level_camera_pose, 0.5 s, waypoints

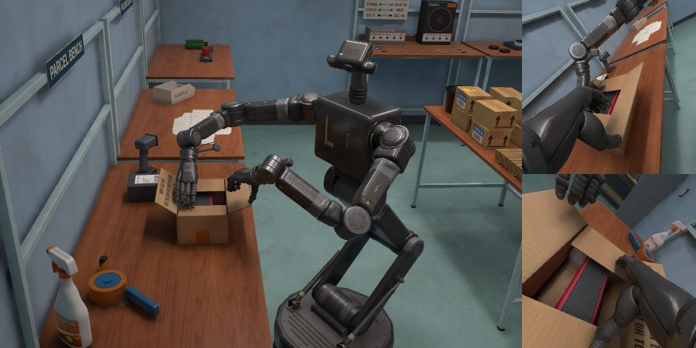R -222 903 1692, 0 100 -3, 5 -3 -100, 96, tips 15 -37 105, 21 130 107, 4 131 108, -13 131 104, -30 124 85. L -34 833 1612, -14 96 26, 65 29 -70, 59, tips 14 -11 124, 21 -85 125, 4 -85 125, -12 -85 122, -27 -84 111. Base. Camera 1012, 1 42 91, 100 -3 0
R444726673500600497505497400096t500500500i500500500m500500500r500500500l500500500 L492708653486596526565529430059t500500500i500500500m500500500r500500500l500500500 B500500500

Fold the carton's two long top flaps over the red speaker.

R445727674501600499505499400096t496504504m499499501r500499501l500501499 L513723658466591525574542447061t501501500m500501500l499497498
